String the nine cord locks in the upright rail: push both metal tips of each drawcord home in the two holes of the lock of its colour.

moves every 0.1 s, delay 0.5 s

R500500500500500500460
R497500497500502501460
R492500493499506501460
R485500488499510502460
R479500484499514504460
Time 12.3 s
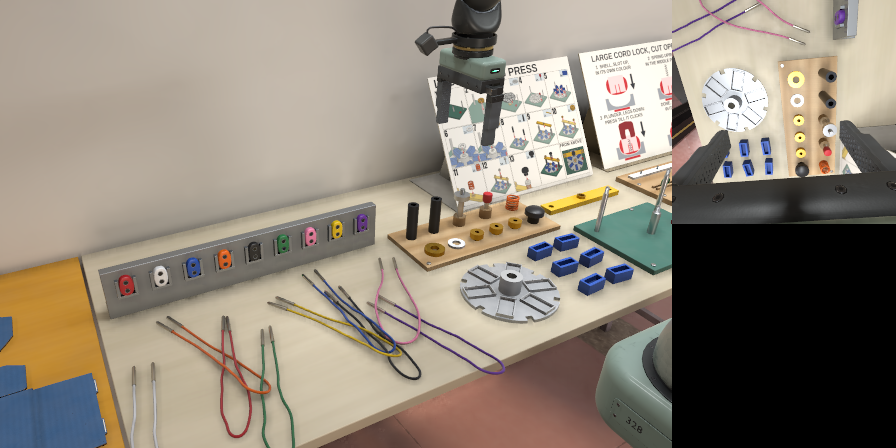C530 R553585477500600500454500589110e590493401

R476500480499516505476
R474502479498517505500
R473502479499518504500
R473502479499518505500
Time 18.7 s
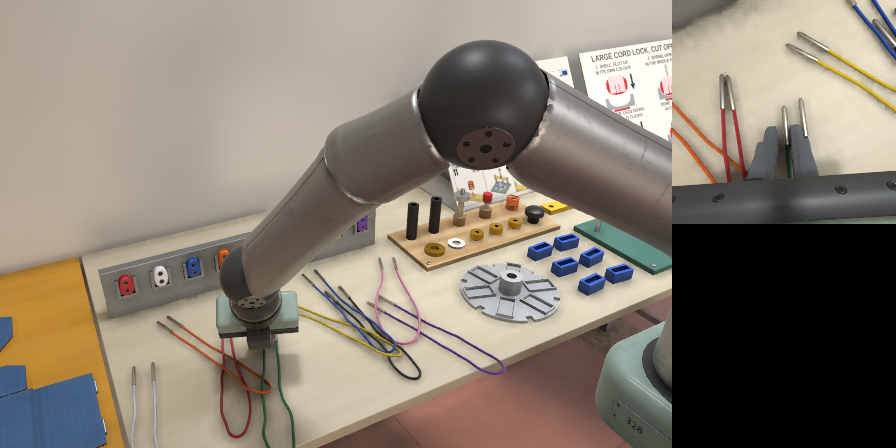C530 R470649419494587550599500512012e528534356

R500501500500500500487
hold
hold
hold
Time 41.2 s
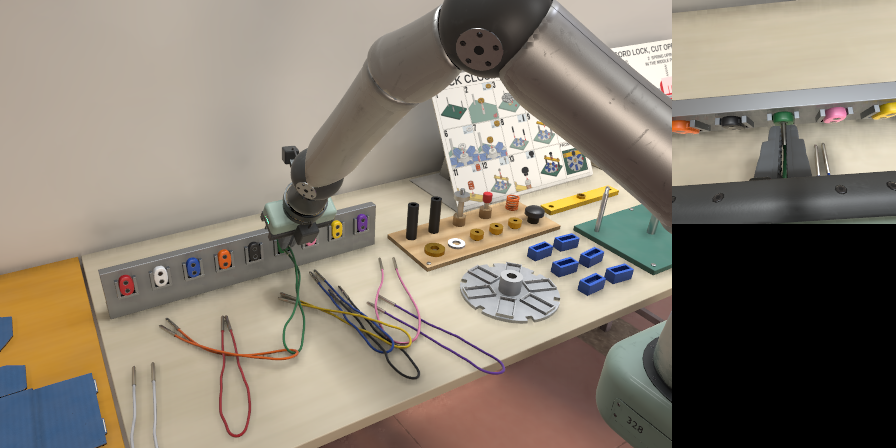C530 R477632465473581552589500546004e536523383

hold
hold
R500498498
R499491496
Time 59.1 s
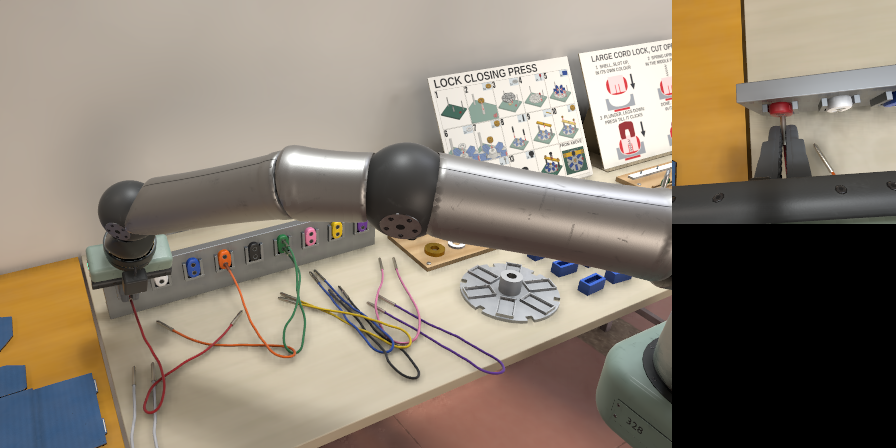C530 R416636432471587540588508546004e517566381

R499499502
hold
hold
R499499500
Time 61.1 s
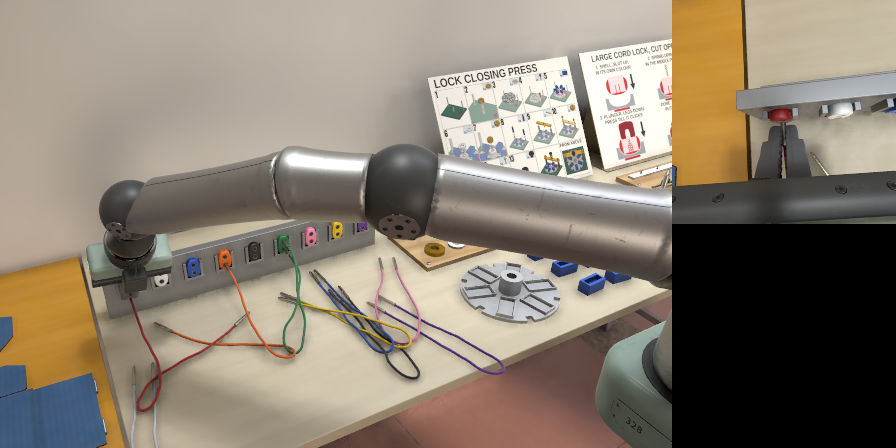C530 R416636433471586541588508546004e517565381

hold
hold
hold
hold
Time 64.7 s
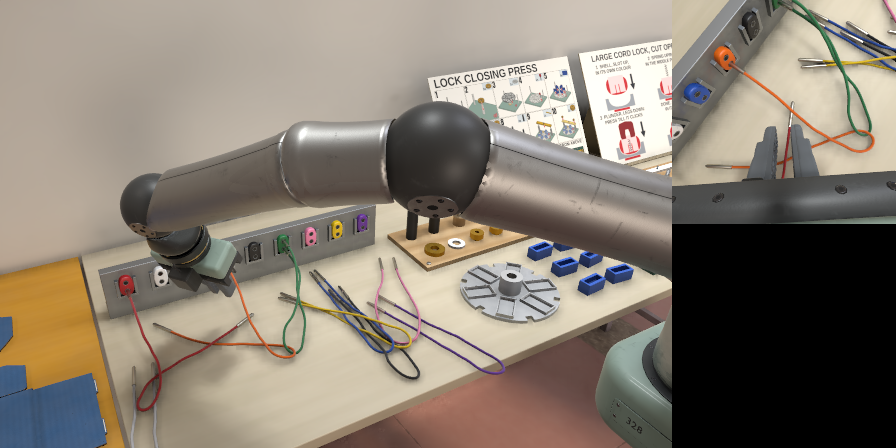C530 R455629427521587546591500458018e520549363

R500528499500503500500
R501520499
R509510498
R517503495
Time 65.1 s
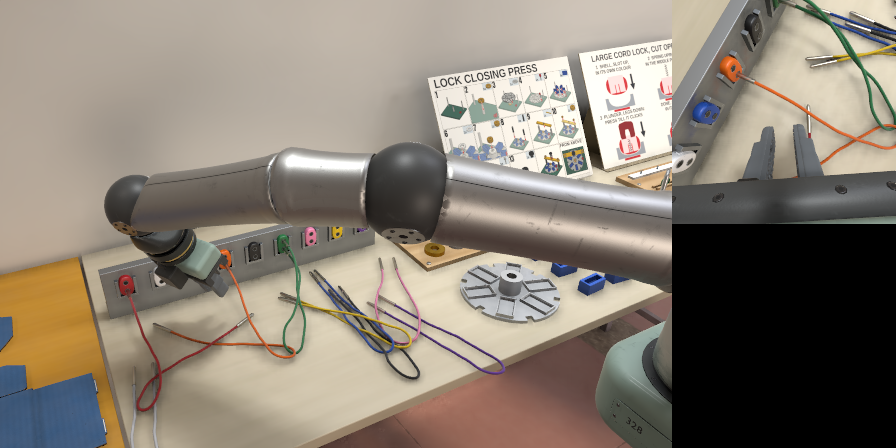C530 R451639433529586541582500443018e516566376

R520499493
R519501494
R512503496
R504505498
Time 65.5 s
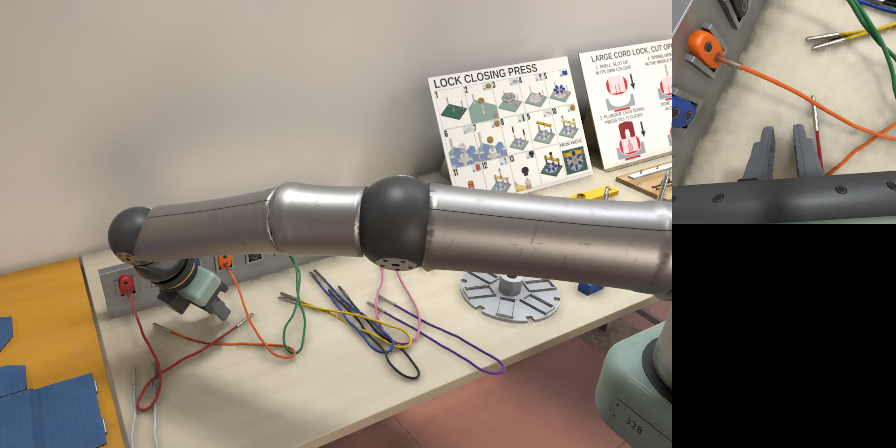C530 R454647433530586541581500442018e516571376

R500506500
R500504500
hold
hold
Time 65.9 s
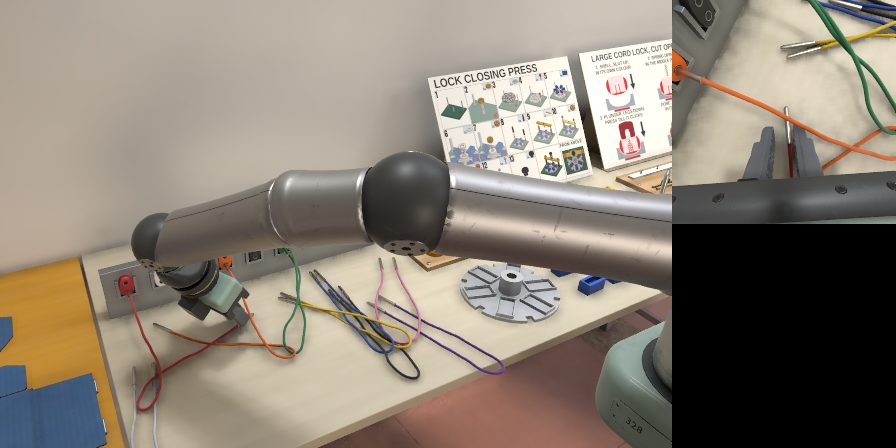C530 R460647431529586541581500442018e517562368

R500501500500500500482
hold
hold
hold
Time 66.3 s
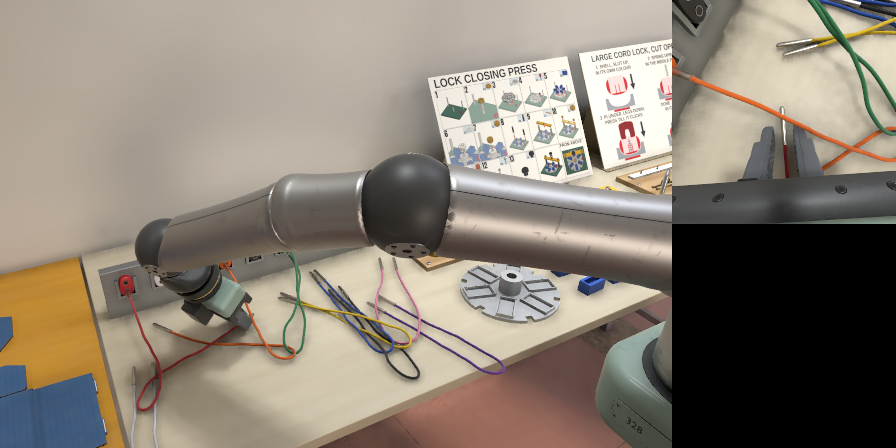C530 R460649430529586541581500442018e517562368

R500497500
R499490500
R497479500500498500500
R495469499500494501500
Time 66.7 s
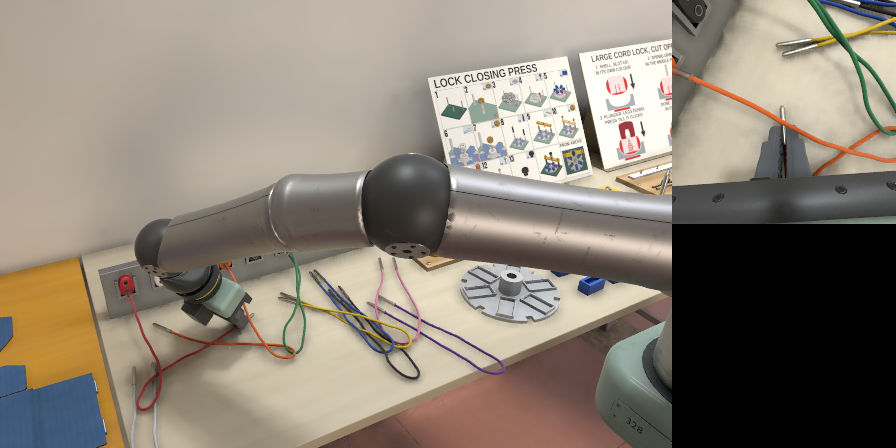C530 R460649430529586541581500442004e517563368

R490465498500487501500
R485467496501480501500
R479472494501476501500
R473477492501475502500
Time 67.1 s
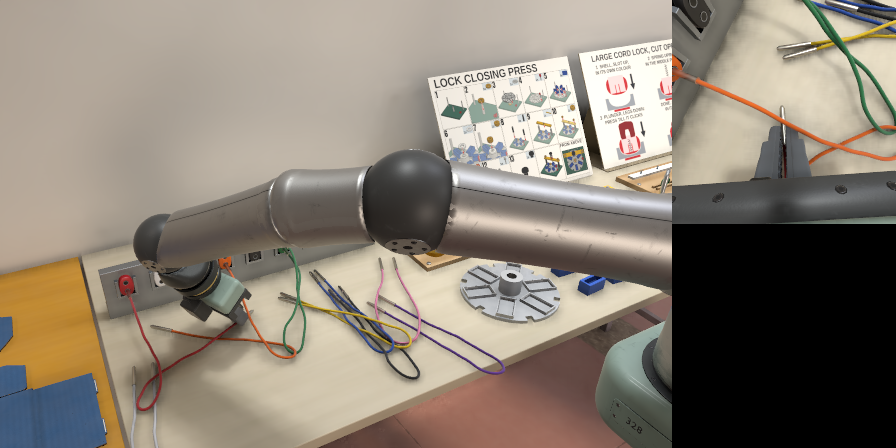C530 R459642430528586542583500444004e517560367

R468485490501475502500
R465493489500475502500
R464497489500474503500
R464500490500475503500
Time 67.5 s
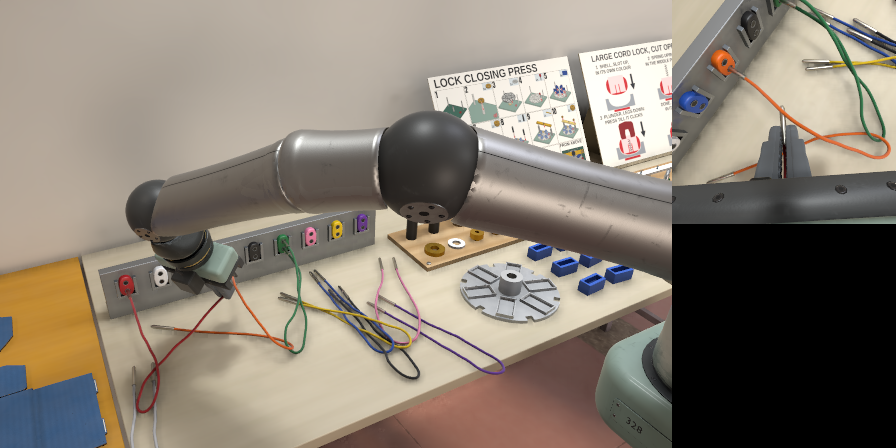C530 R453630429515587548594502467004e521548363

R464503490500475502500
R464506492499474502500
R469509499499479502500
R479513508499487502500
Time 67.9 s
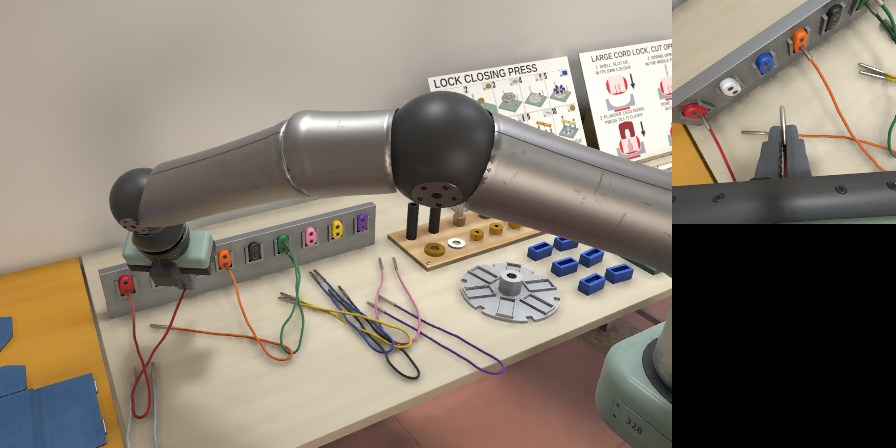C530 R437626424490586549599505510004e522546363

R487515512499493501500
R492508513
R495504509
R497501506
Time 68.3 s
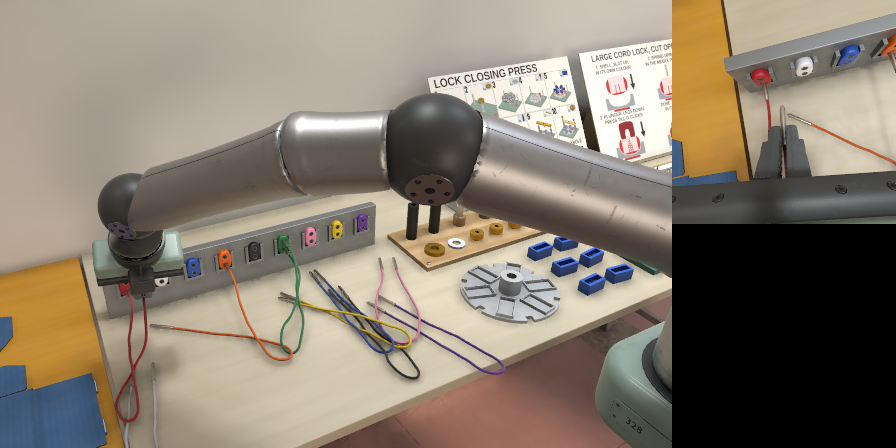C530 R423628421474586543591507540004e520549369

R499500503
hold
R500500500
hold
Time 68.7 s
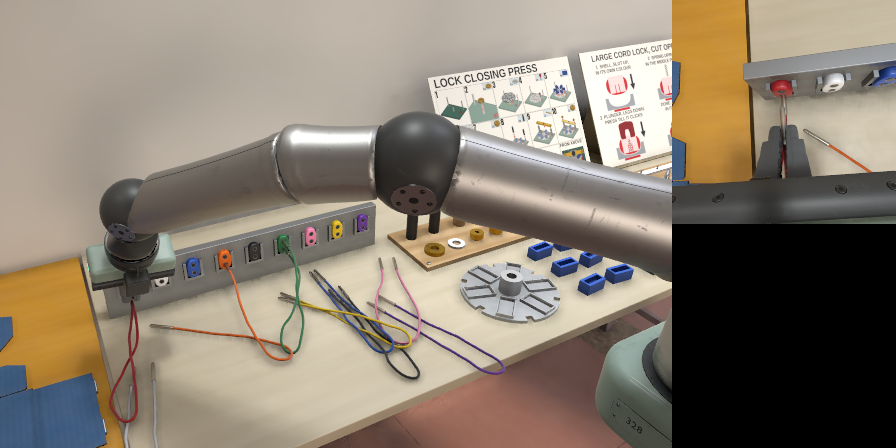C530 R419632426470586541588509546004e519555375

hold
R498500504
R496500508
R496500510
R496500508
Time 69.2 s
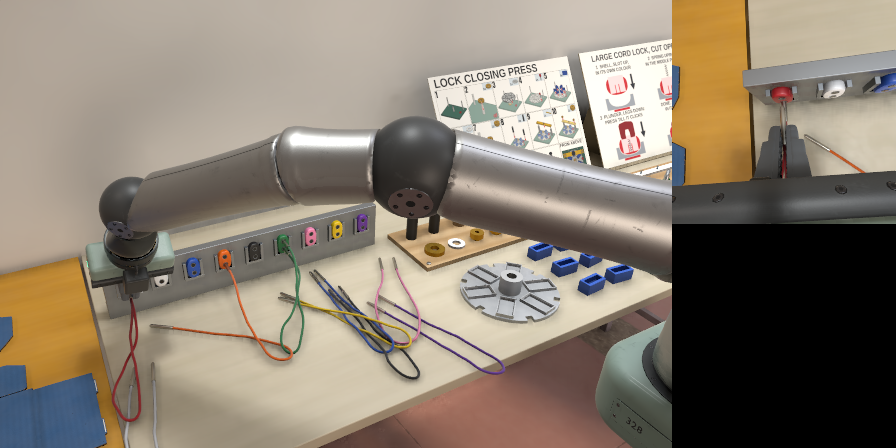C530 R419632427470586541589509546004e519556375

R496500507
R495500509
R496500508
R496500508
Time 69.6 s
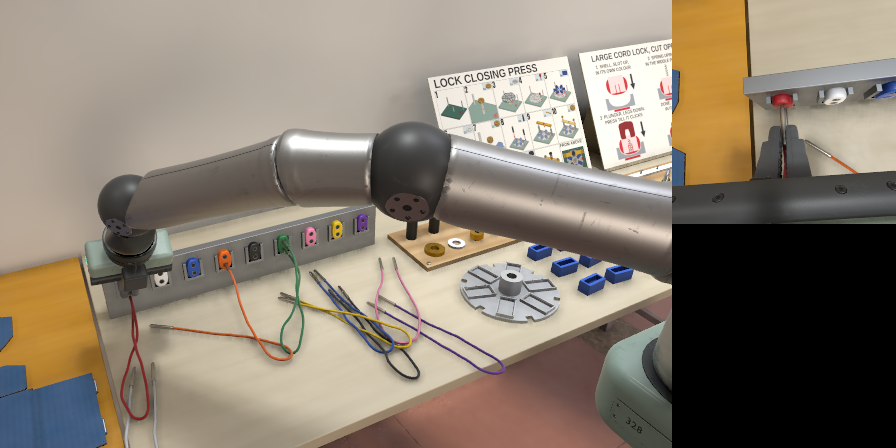C530 R417632430471586541589508546004e518559378

R496500508
hold
hold
R499500502
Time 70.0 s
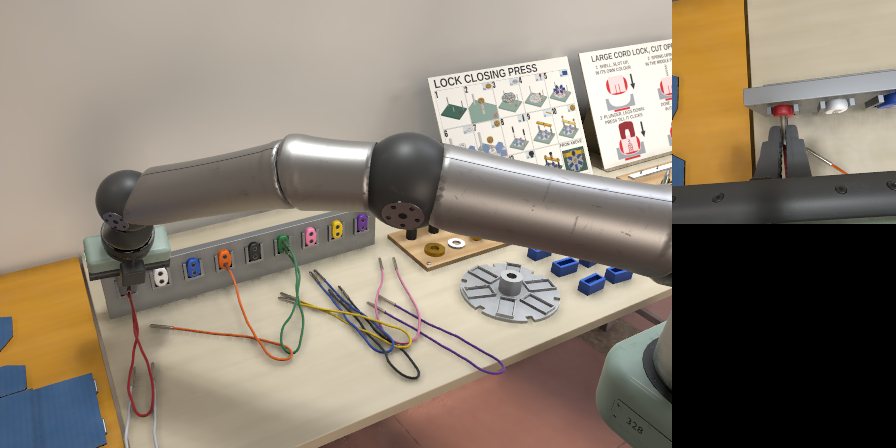C530 R416632431471587540589508546004e518563381

R500500500
hold
R501500500
hold
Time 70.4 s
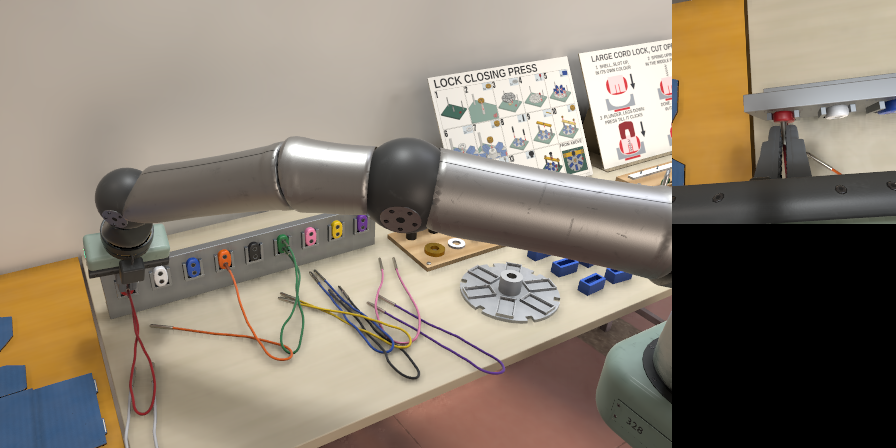C530 R416632433471587540589508546004e518564382

hold
R500500500500500500510
R500500500500500500509
hold
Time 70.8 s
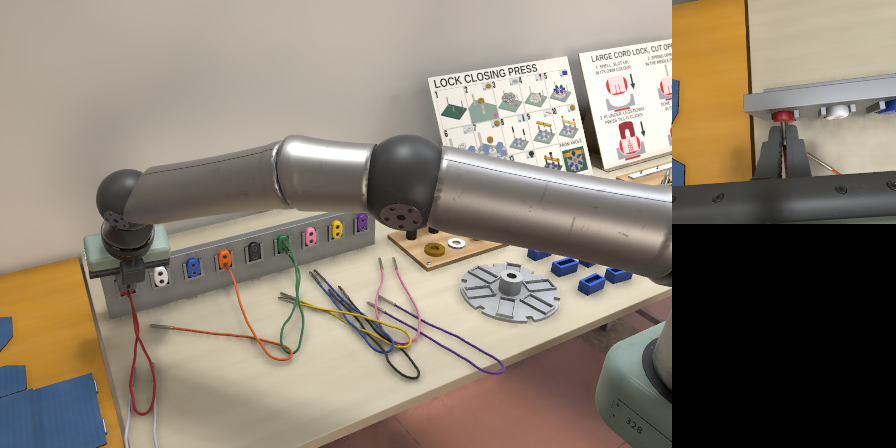C530 R416632433470586541588509546004e518563381

hold
R500499499
R501494498500499500500
R503488498500496499500
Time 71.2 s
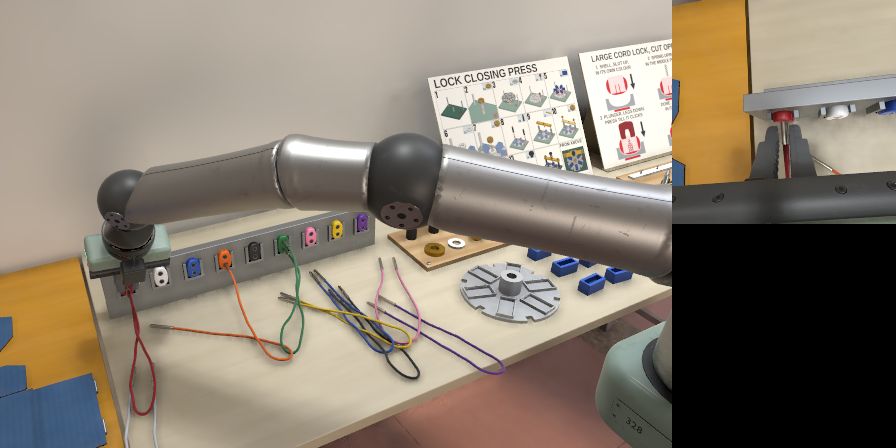C530 R416632433470586541588509546014e518562381

R506485497501488499500
R510486497501481499500
R516489495501477498500
R519494496501475498500
R521498495502474498500
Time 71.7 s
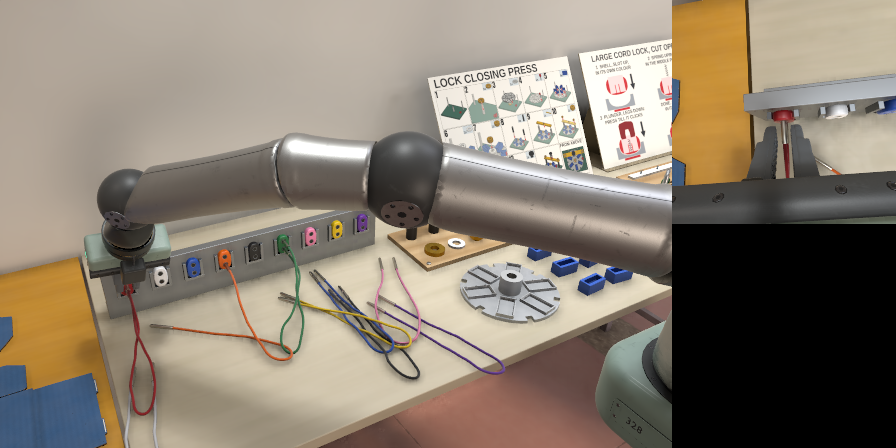C530 R416630432470586540588509547013e518559381

R522501495502474498500
R522504494502474498500
R520506495502475499500
R516507495501478499500
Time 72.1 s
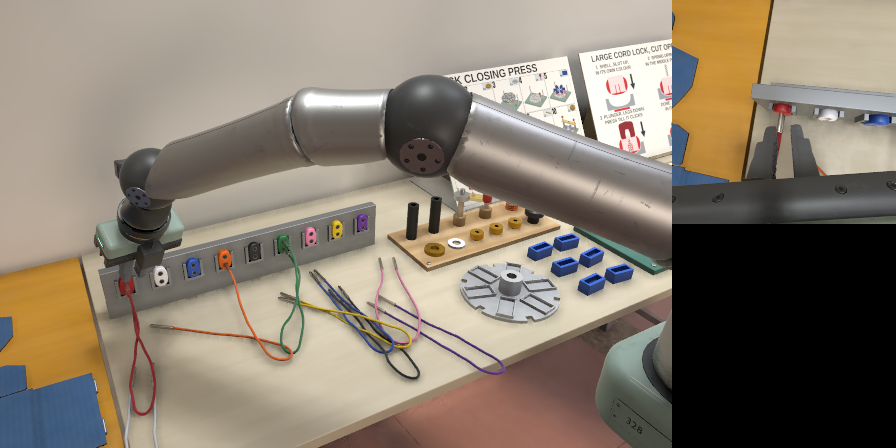C530 R423625430460586530567505574013e525540383

R513507497501483499500
R509506498500490500500
R506505498500496500500
R503503499
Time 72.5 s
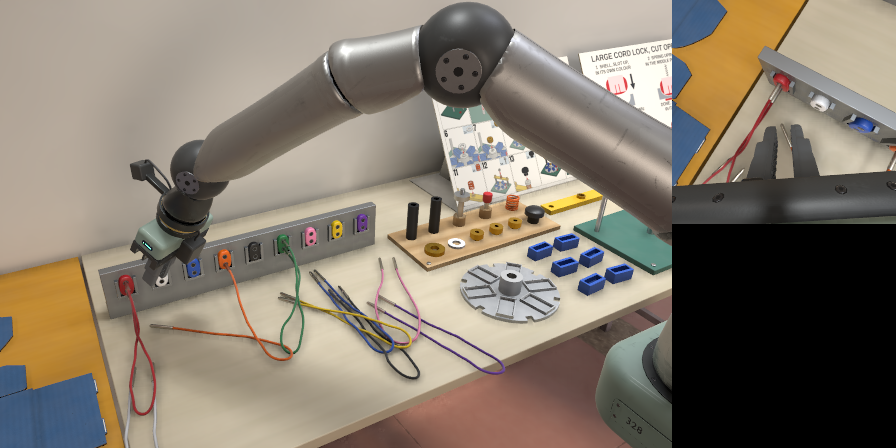C530 R431626428453587518537501593013e534529394

hold
hold
R490505503
R481512505
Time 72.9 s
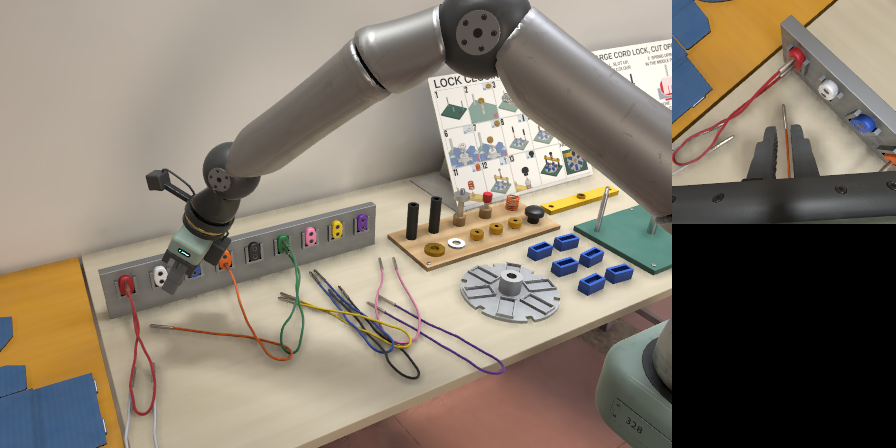C530 R437629427451587508516500599013e538528402

R484528504500499500500
R492540502
R496537501
R499527499
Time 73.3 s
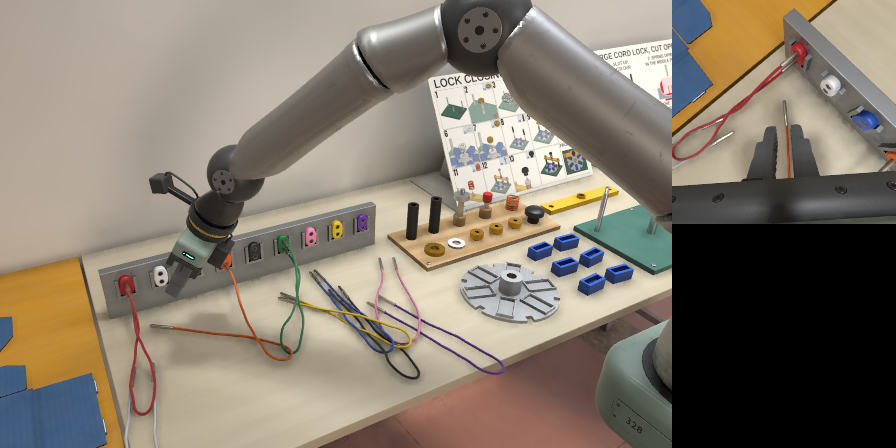C530 R436629427451587508516500599013e537529402

R500515500
R500509500
R500504500
hold
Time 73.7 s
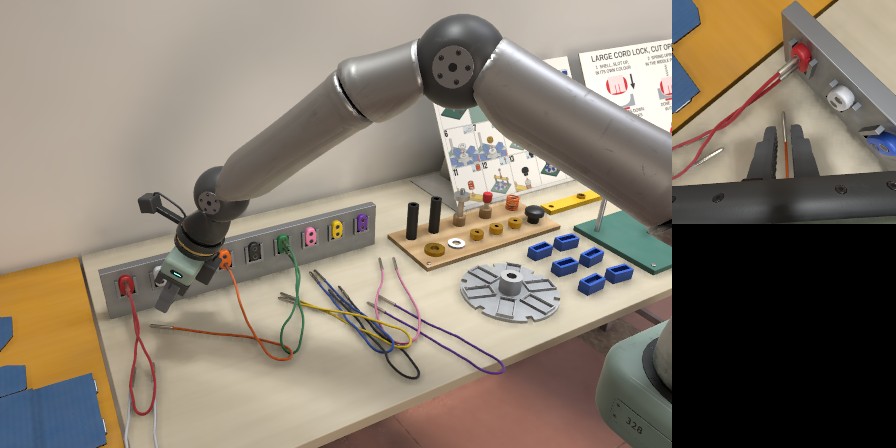C530 R431643428451587508516500599013e531541404

hold
R501501500500500500487
hold
hold
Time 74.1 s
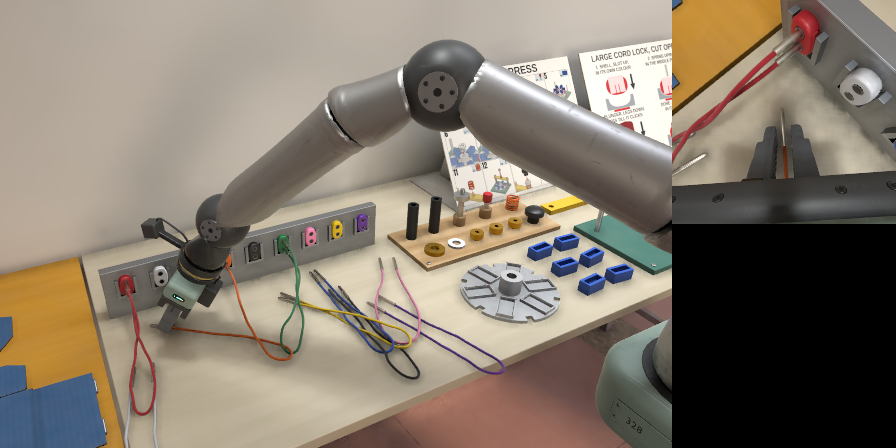C530 R430649428450586508516500599013e530544404

hold
R502498500
R505492499
R506481499500503500500
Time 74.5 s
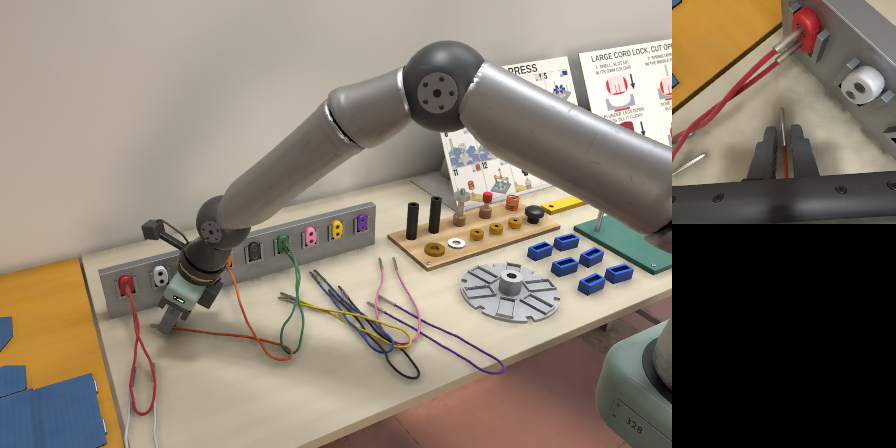C530 R430649428450586508516500599005e530544404

R506470500500508500500
R506466501500514499500
R507465503500520499500
R511469507500524500500
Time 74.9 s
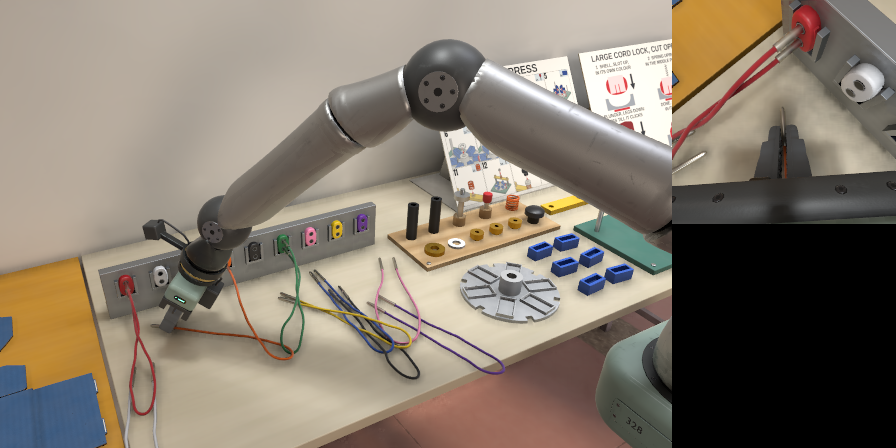C530 R431648428451587508516500599004e531542404

R520475512500526500500
R527484516500526500500
R531493518500525500500
R532499519500525499500
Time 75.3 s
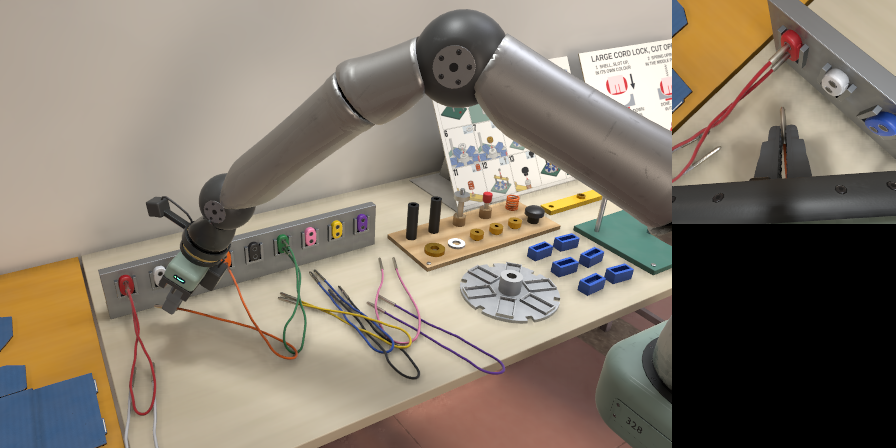C530 R434636428453587515531500595004e532532393

R532503520501526499500
R526507518501522500500
R516514515500515500500
R506515513500508499500
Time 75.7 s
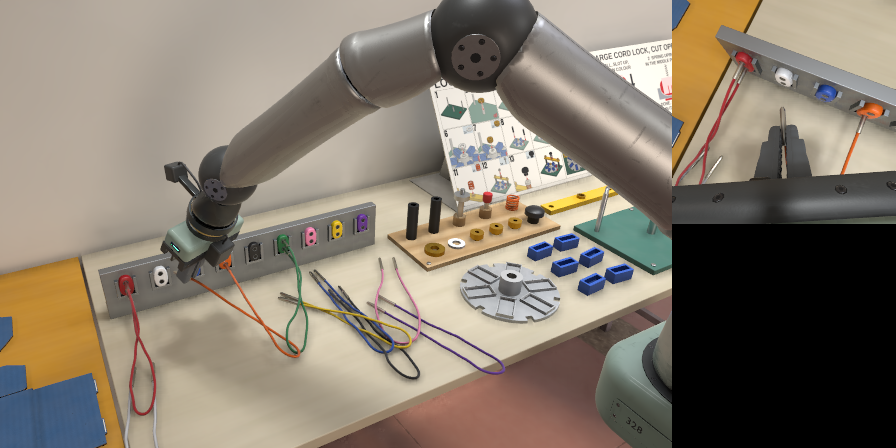C530 R445626435463587533568501573004e533525379

R499511511
R496505508500501500500
R497503505
R498501502
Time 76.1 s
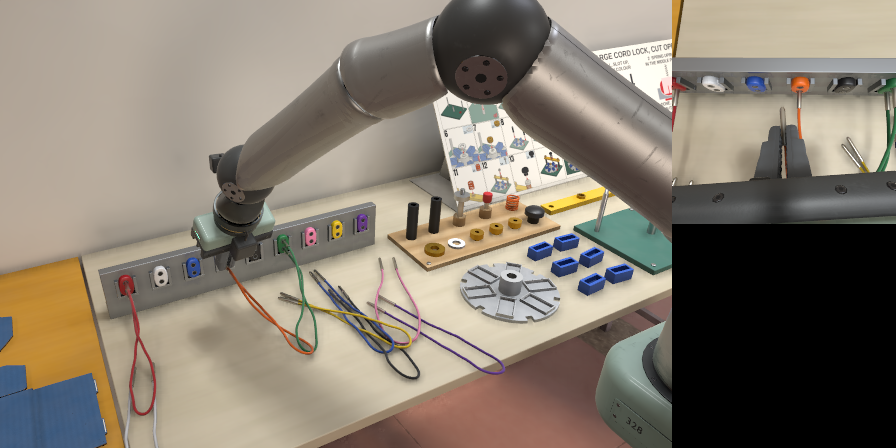C530 R456629442475587543588501548004e531528372

hold
hold
hold
R498499504
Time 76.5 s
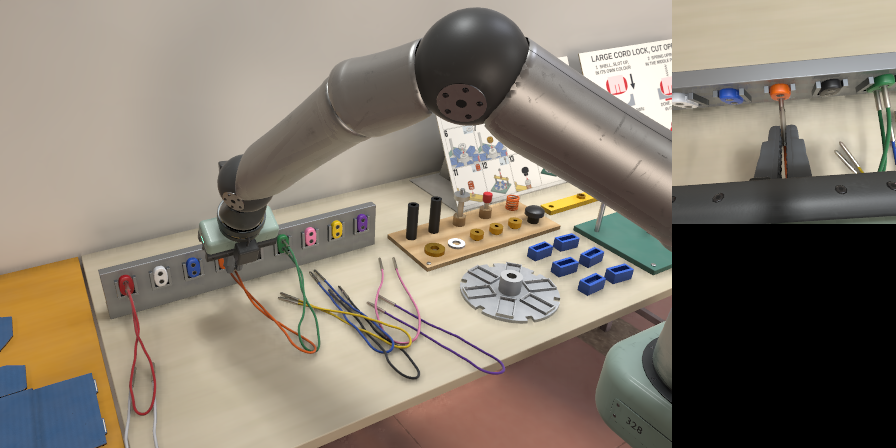C530 R456632446477587544589500546004e529532374

R495499508
R495500509
R496500508
R496499507
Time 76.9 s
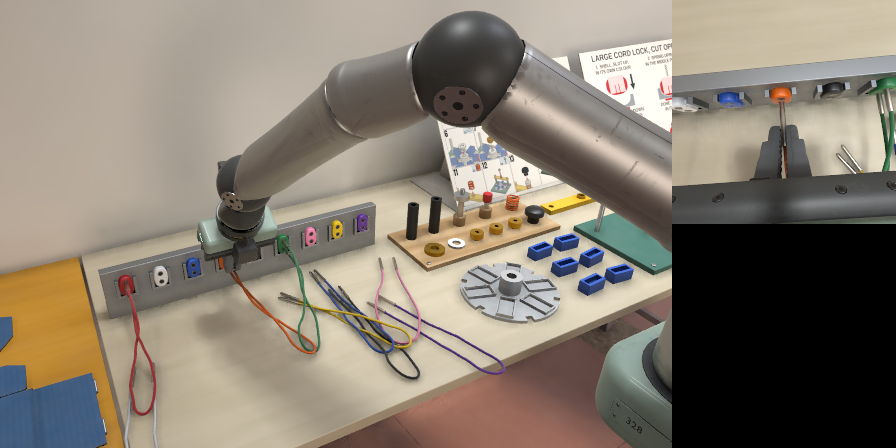C530 R455632446477587544589500546004e529532374

R495500509
R496500508
R496499508
R496500507
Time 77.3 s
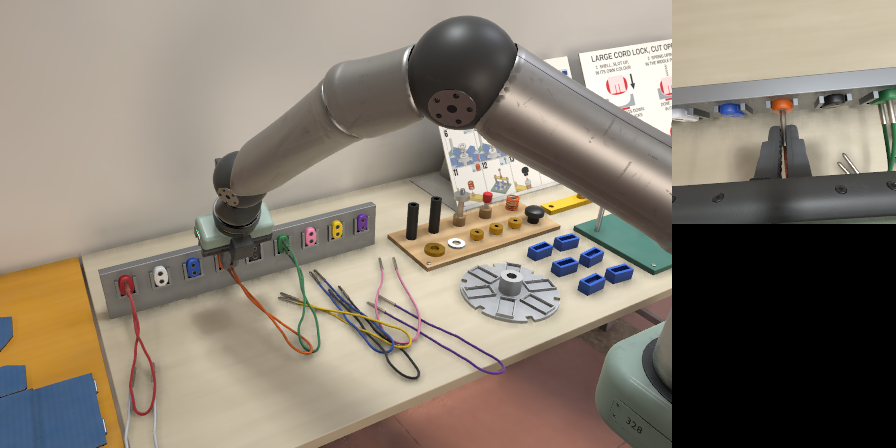C530 R454632450478587544589500546004e528533377

hold
hold
R499499501
R500499500
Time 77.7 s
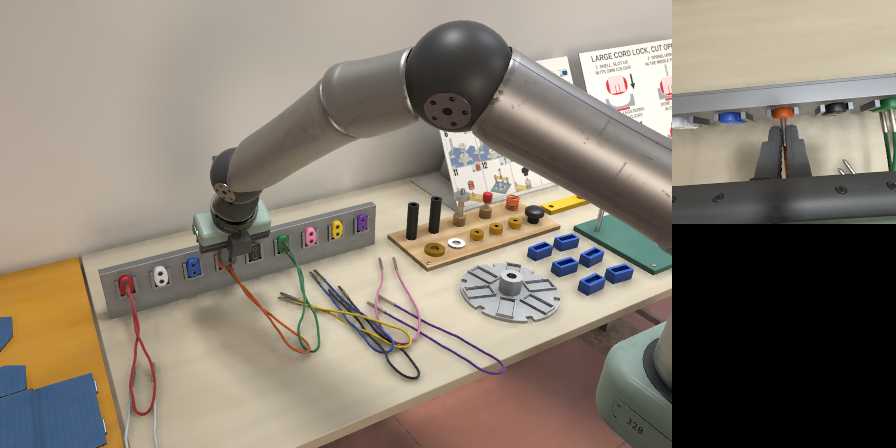C530 R452632452478587544589500546004e527535379

hold
hold
R500499500501500500510
R500499500501500500508
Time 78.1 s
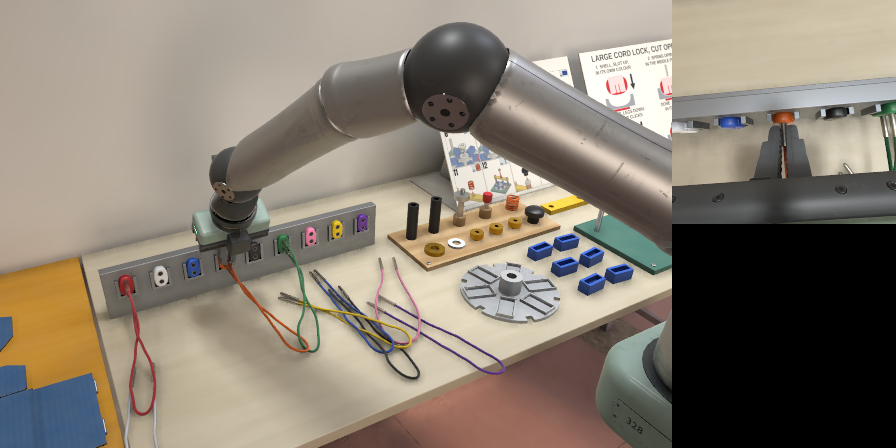C530 R452632452478587544589500546004e527535379

hold
hold
R500497498
R500491495
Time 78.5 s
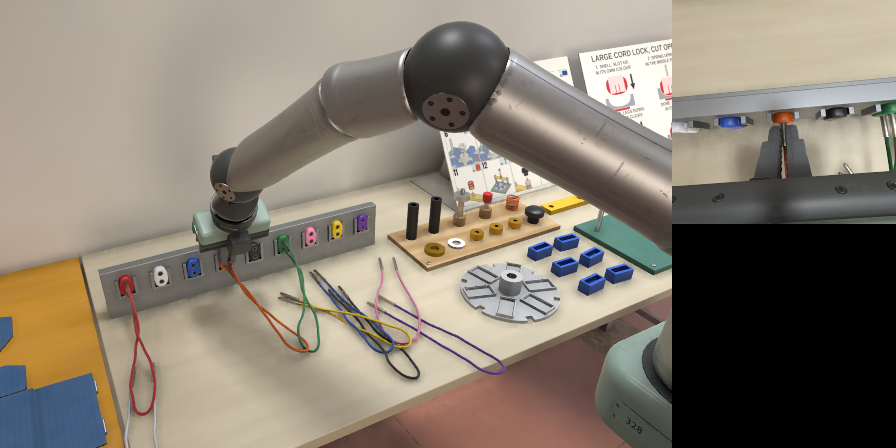C530 R452632452477587544589500546014e527535378

R497485487500501500500
R493483475500502500500
R489486463500503500500
R487491457500504500500
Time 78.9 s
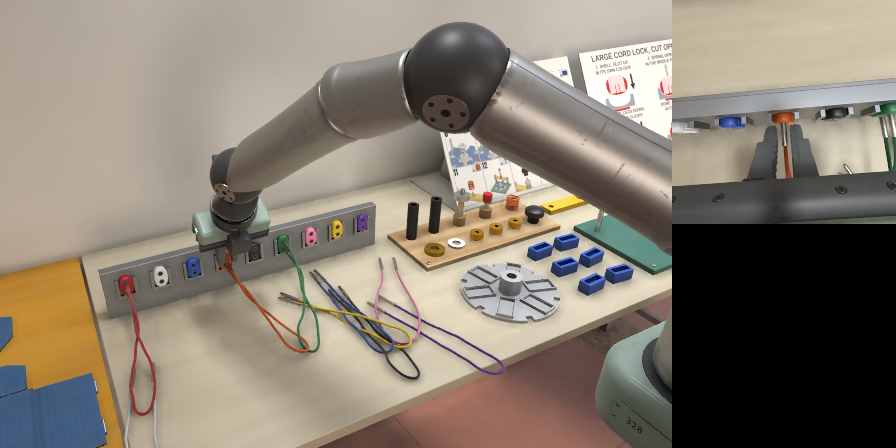C530 R452631452477587545589500546012e527534378

R486496454500505500500
R486500454500505500500
R485502454500504500500e497509475
R485503454500504500500
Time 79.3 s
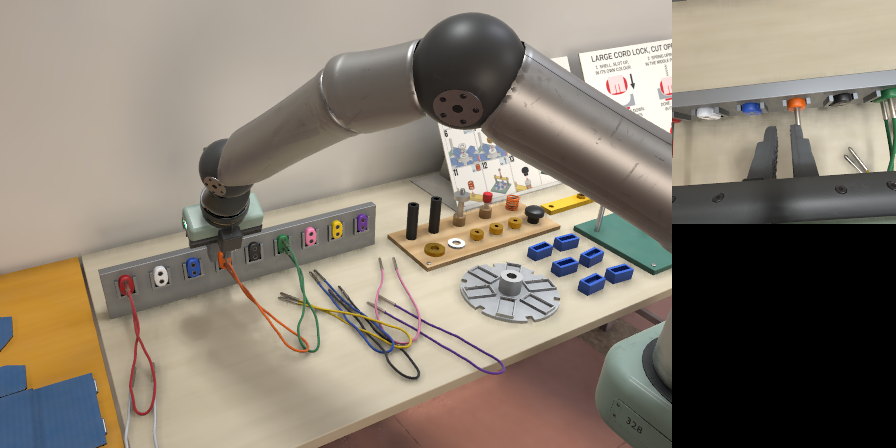C530 R450625441478587545590500543012e528532370

R485505454500504500500
R485508454500504500500
R487509459500504500500
R489509466
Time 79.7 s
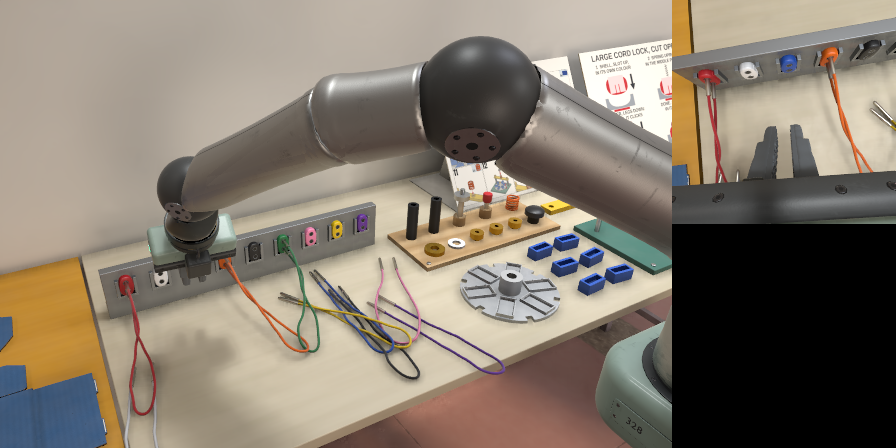C530 R443624421481587547593500537012e527535357

R492507476500501500500
R496504486
R498502494
R499501498
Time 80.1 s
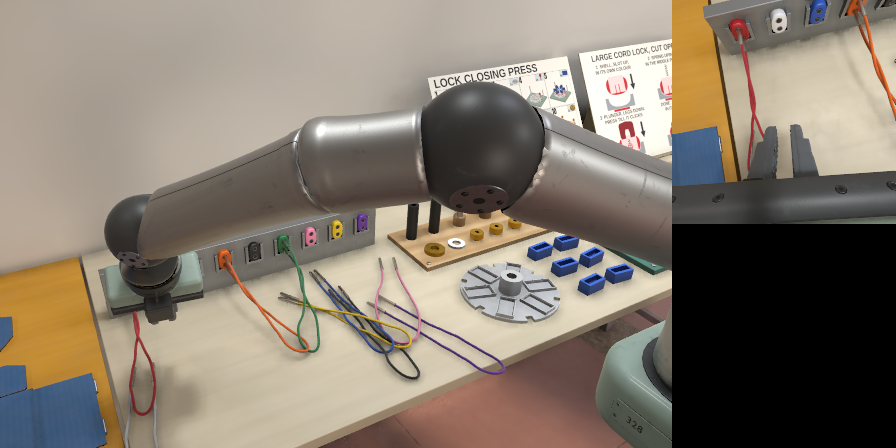C530 R437627401485586548595500531012e526542347

hold
hold
hold
R505506509500500500506
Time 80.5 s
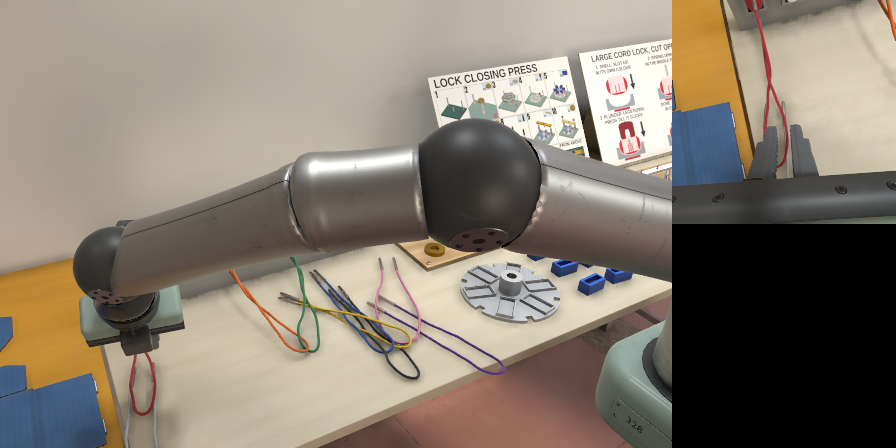C530 R434629394485586548595500530012e525546344

R511513518
R512526521500499500500
R510536517
R506534510500499500500
R501524503
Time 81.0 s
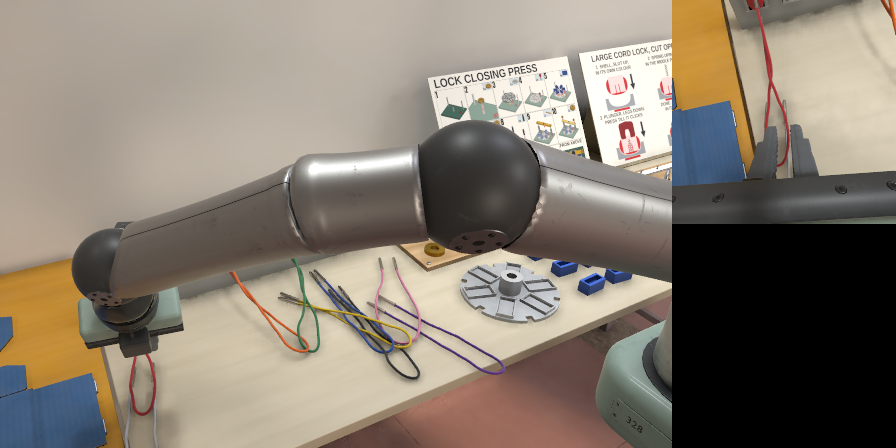C530 R435630396485586548595500530012e525546344

R493511498
R486504495
R484501495
R486501495
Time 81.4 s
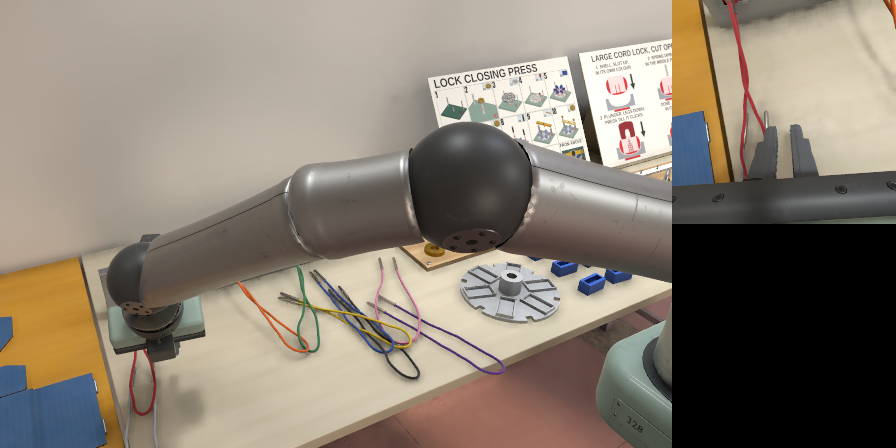C530 R440644403485587548595500531018e523549346

R491503497
R497506499
R499505500
R500503500
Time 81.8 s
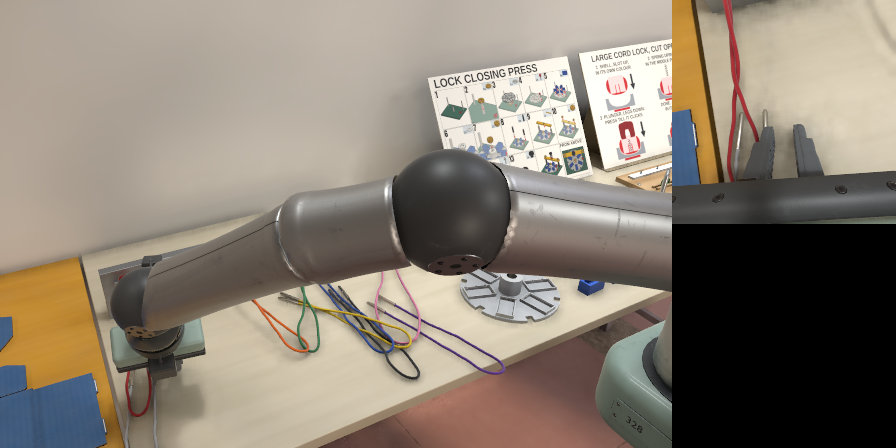C530 R436647401484586548595500532018e521555348

R500502500
hold
hold
R500501500499500500482
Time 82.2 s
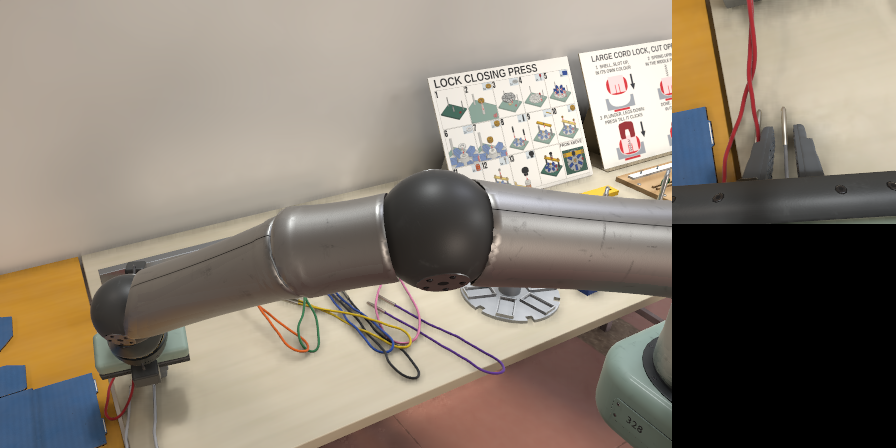C530 R432648401484586548595500532018e520559349

hold
hold
hold
R504499501
R510496503
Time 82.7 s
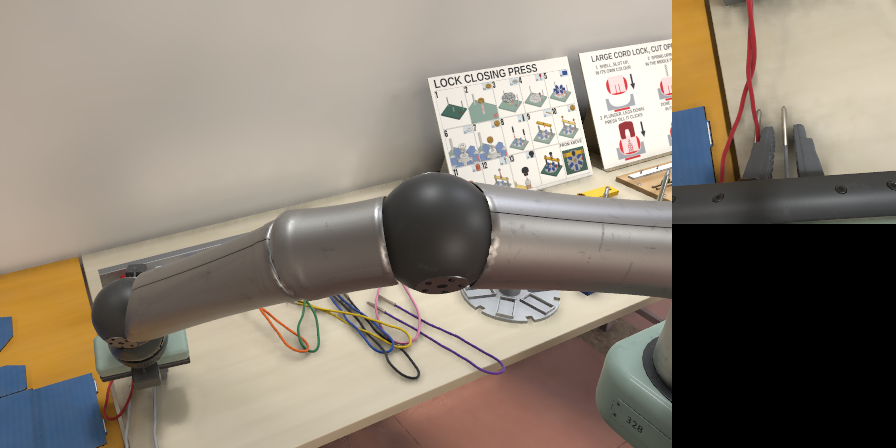C530 R433649401484587547595500532010e520559349

R514486505
R516472505501498500500
R512460507501497500500
R505454511500496500500
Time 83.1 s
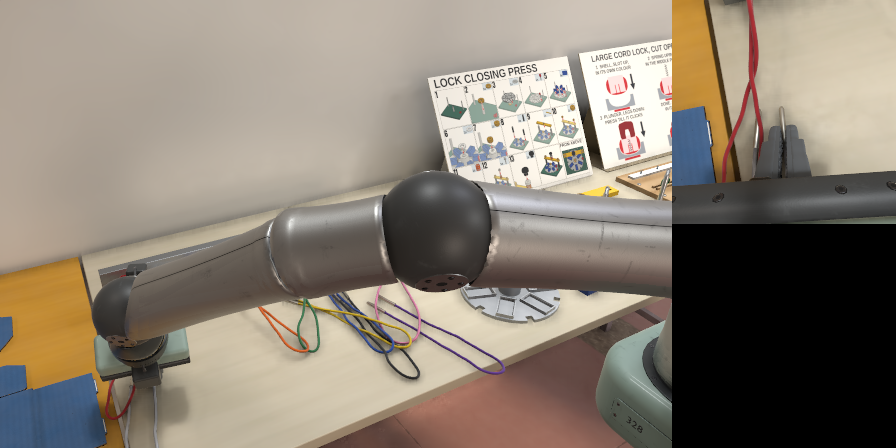C530 R433649401484587547595500532004e520558349

R498461522500495499500
R495476536500495499500
R492496545500495500500
R490512545500494501500
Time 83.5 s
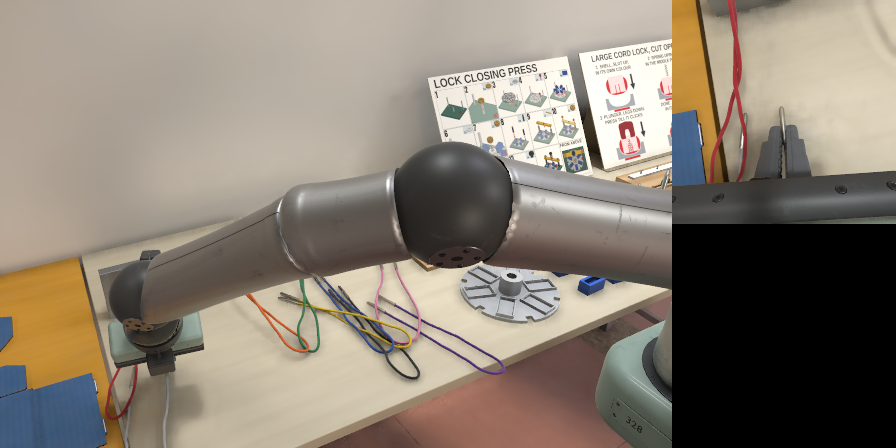C530 R439640402483586547594500534004e524545347

R489521538500495501500
R489521529500497500500
R490516520
R492508514
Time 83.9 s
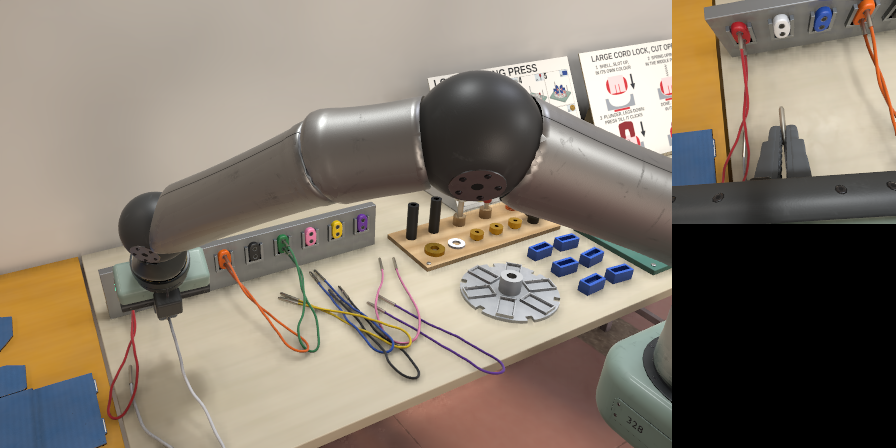C530 R438627414480587546592500540004e525539357

R494503510
R497501506
R499500502
hold
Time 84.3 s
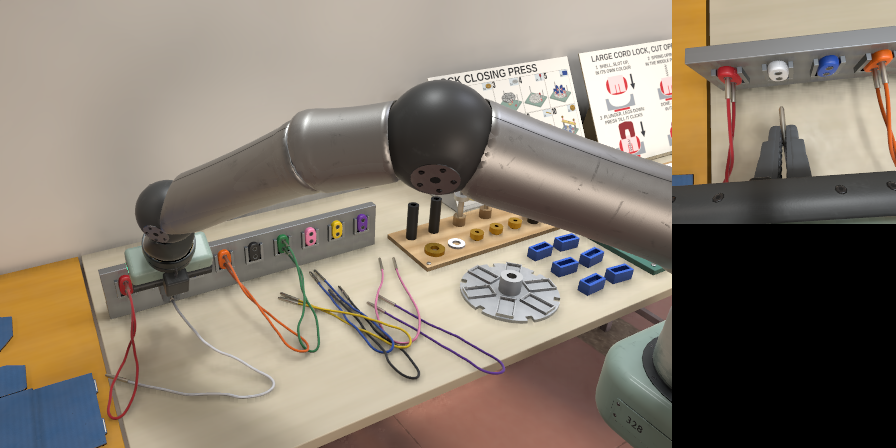C530 R433635431478587544589500546004e521548369

hold
hold
R497500504
R495500508
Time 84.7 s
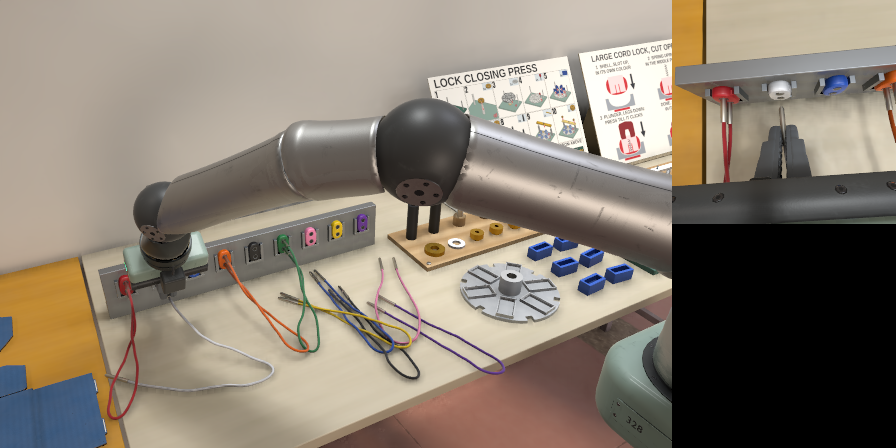C530 R431636434477587544589500546004e520550371

R496501510
R496500508
R496499507
R495499509
R496499508
